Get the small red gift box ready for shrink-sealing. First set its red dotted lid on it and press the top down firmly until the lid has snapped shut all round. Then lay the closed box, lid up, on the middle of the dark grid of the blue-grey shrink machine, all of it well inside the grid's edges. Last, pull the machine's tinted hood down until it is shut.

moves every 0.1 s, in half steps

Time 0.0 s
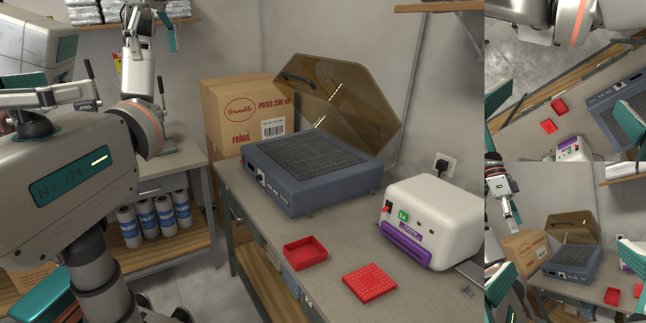C528 R429518361559507580580501440144e400582260 L439521452500600500537500593144e410501517

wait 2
L501500502
L501500504498502501500
L504502507495502504500
L506502513494504506500
L510504516490504508500
L511504520488504508500
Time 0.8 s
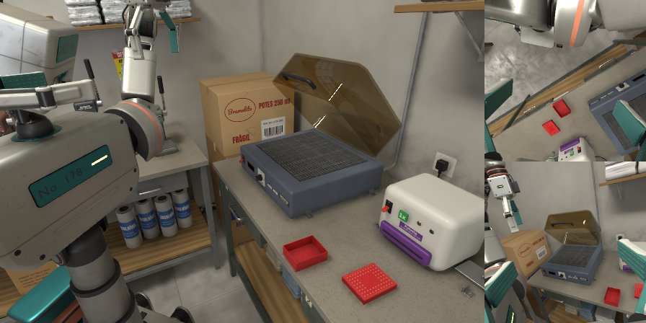C528 R429518361559507580580501440144e400582260 L440521454498600497538504592144e412503519

L512506523487506511500
L513506527485508511500
L517508530484508514500
L517510532480510515500
L520514535478510516500
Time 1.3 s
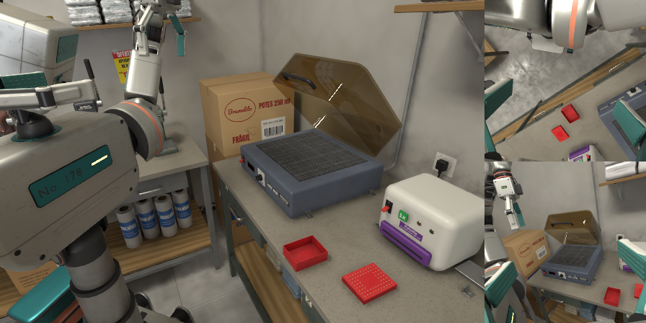C528 R429518361559507580580501440144e400582260 L442522458491599488541514590144e416508526

L522516539474512517500
L524518540473514520500e533556552
L525520542471514520500
L527524542469516521500
L527528543465516522500
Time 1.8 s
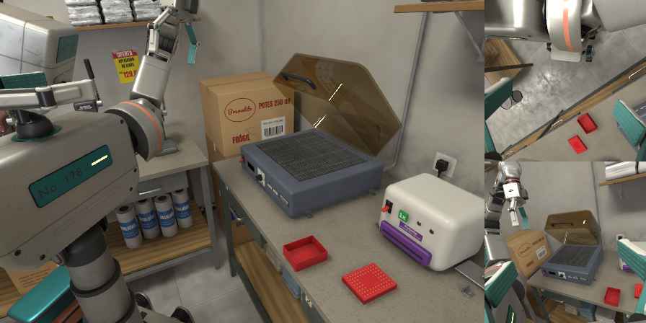C528 R429518361559507580580501440144e400582260 L447525466476593471546537581144e423519536

L530532545463518523500
L530536545462518524500
L532540544460520524500
L531544540458520525500
L532548540454522526500
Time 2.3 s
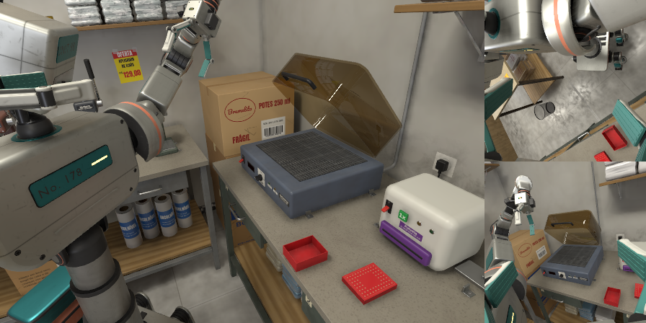C528 R429518361559507580580501440144e400582260 L452532475458578453547563562144e432538546

L532550538451522525500e542620536
L533554535450522526500
L530556532448522526500
L529560528446522527500
L530564526444522528500
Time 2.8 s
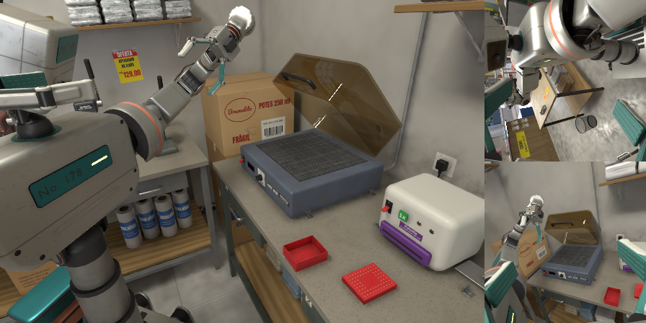C528 R429518361559507580580501440144e400582260 L458542481439551439541586531144e440562552

L537570521443522526500
L559594505447512518500e532644489
L594626483457498504500e535636478
L625656458470484491500e540626468
L643680437483478482500e547610457
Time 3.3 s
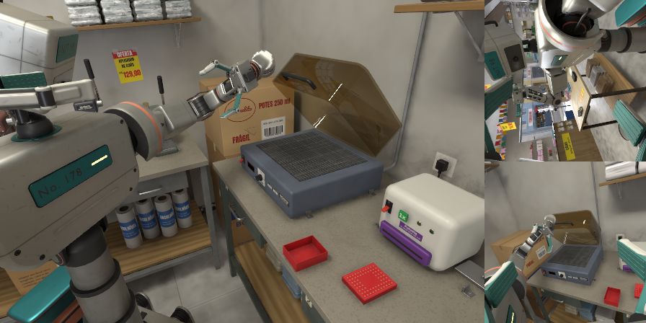C528 R429518361559507580580501440144e400582260 L471561482432523430534594498144e447590551

L646694419495478479500e554596448
L639702404502482474500e558586440
L630708392507488472500e563580430
L619710384512494468500e567570422
L606710377518500464500e569558417
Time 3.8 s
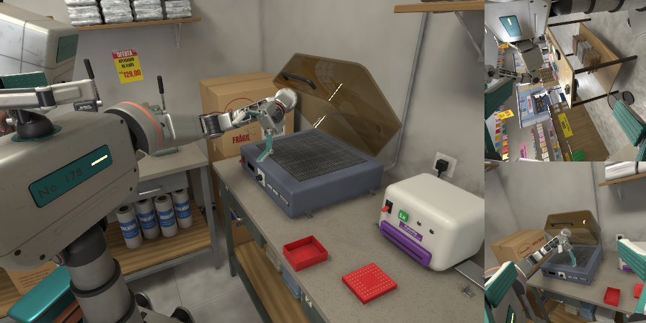C528 R429518361560507580580501440144e400582260 L497598465443531424547588500144e458607539

L594706373522506459500
L583700370525512456500
L573692374528518451500
L566684378531524447500e569516398
L563672386534530444500e566504397
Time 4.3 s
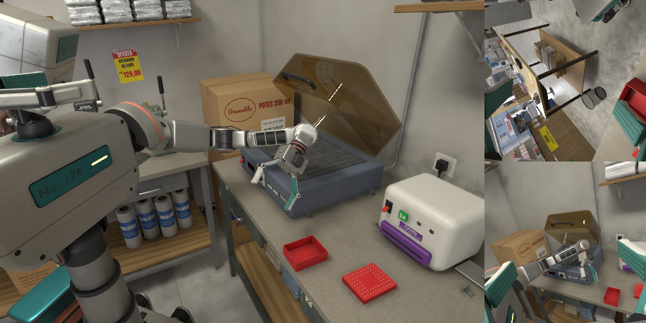C528 R429518361560507580580501440144e400582260 L511633443447552433566574506144e472615520

L562658397537536441500e566492395
L564644409538542437500e561484395
L568626422539546434500e558476396
L575608434539548434500e552468398
L583588444541550433500e547464397
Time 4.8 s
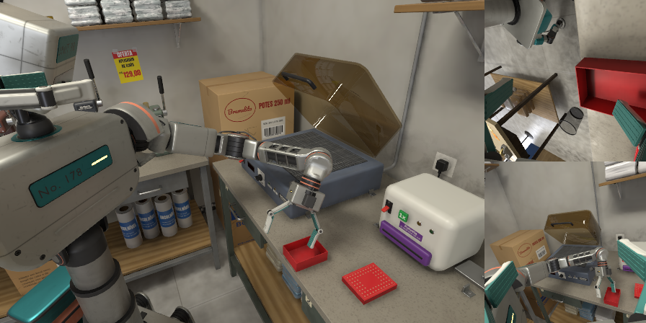C528 R429518361559507580580501440144e400582260 L524663423461585464591541496144e484612500

L592568454541552433500e542456401
L601546461543556433500e537450403
L605528467541556435500e532448407
L600512466540558438500e528448408
L588502460538558445500e520452411
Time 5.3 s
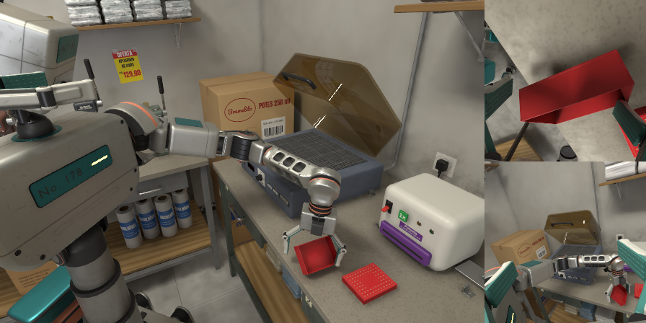C528 R429518361559507580580501440144e400582260 L541673415493600498594506468144e492603481

L574498452536558452500e514458411
L564492445534556457500e511456414
L557488445533554461500e506458418
L553482446532552464500e503464421
L551476451531548466500e500462430
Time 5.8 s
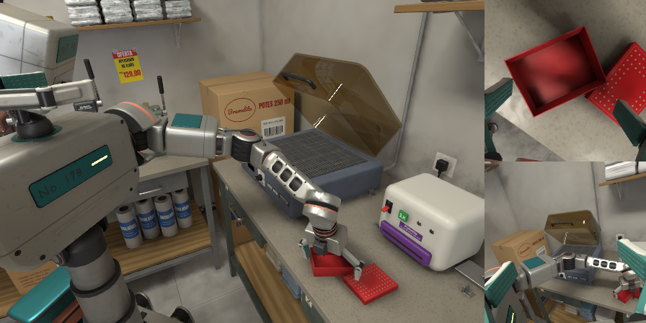C528 R429518361559507580580501440144e400582260 L554672406523596517576493435144e494595465

L550470454530544469500
L547466457528540471500
L543464460527538474500
L538464462523534475500e495470453
L535464467522530478500
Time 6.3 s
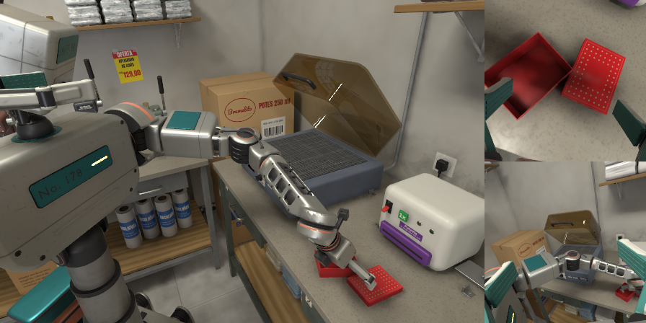C528 R429518361559507580580501440144e400582260 L562667398544587524556495418144e493590453

L530468471519526481500
L527472474516522484500
L523476480513516487500
L516480484509512490500
L511486490508508491500
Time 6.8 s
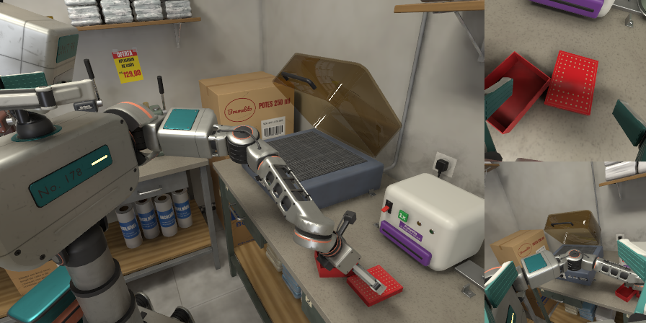C528 R429518361559507580580501440144e400582260 L567661393558578526542499409144e492586447

L506490494504506494500
hold
hold
hold
L504502501500500500488
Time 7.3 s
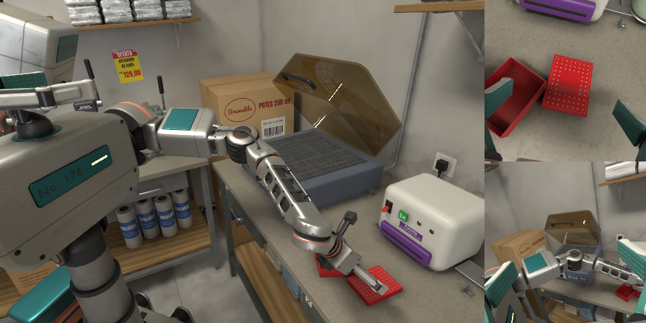C528 R429518361559507580580501440144e400582260 L568660392560576526539500408144e492586447

L523506505e497496491
L546510512501502497469e494500483
L575514517e488516470
L594520521503504495481e482534460
L594534521501504496500
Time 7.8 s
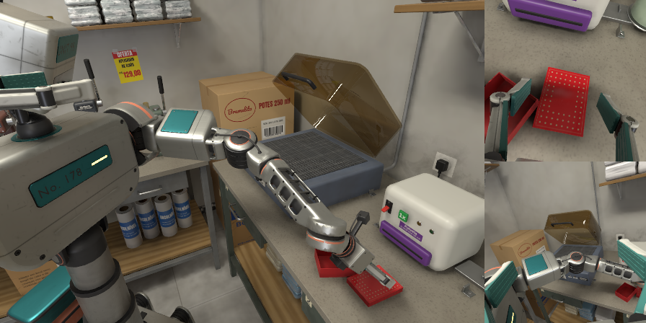C528 R429518361559507580580501440144e400582260 L579662394561575526538500408102e490588443

L580546519501504496500
L553556514501504496500
L529560509
L512556504
L504548501
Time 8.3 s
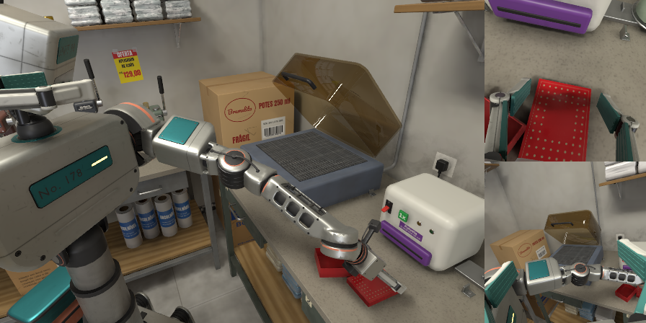C528 R429518361559507580580501440144e400582260 L587672397563574525537500407102e485599433

L502536499
L500526500
L500516500
L500510500
hold
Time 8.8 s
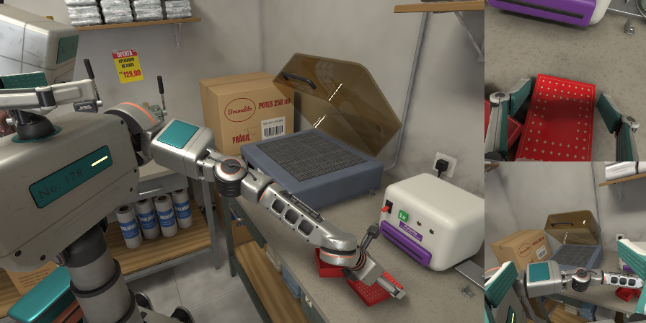C528 R429518361559507580580501440144e400582260 L588676397563573525537500407102e482603429

hold
hold
L500500500500500500479
hold
hold
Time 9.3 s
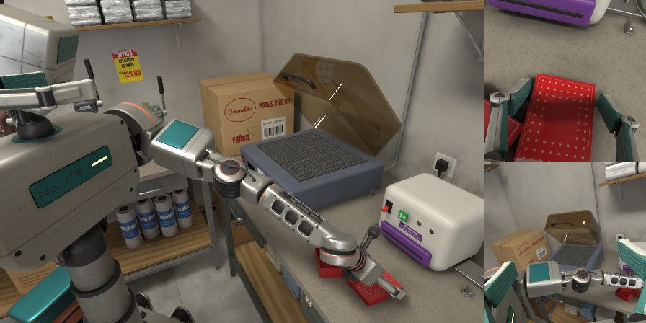C528 R429518361559507580580501440144e400582260 L588676397563573525537500407097e481603428

hold
hold
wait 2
L500500500500500500490
hold
hold
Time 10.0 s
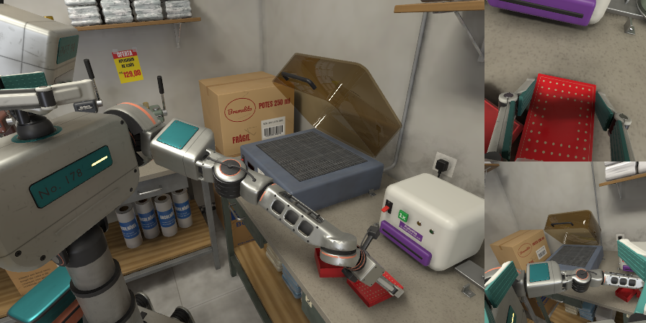C528 R429518361559507580580501440144e400582260 L588676397563573525537500407088e481603428

hold
hold
L501476497
L501450497
L499412498
L491392503500504500500
